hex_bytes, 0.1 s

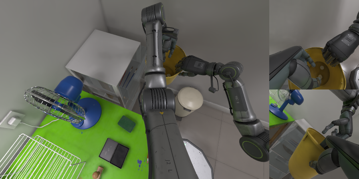R 235 616 388, -23 92 32, -85 -35 40, 0, tips 19 47 147, 25 64 149, 5 62 148, -14 63 145, -31 71 129. L 153 530 434, 2 94 -35, -68 -24 -69, 23, tips 18 -27 148, 18 -84 149, 7 -52 88, -12 -48 78, -25 -46 71. Camera 1542, -4 91 42, 100 4 0

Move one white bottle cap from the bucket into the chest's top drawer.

7FF8247EA7F68047F5FFF8008008008008008008008008008008008008008008007E47D586B823802809CB5800800800800800800800800800800800800800800800
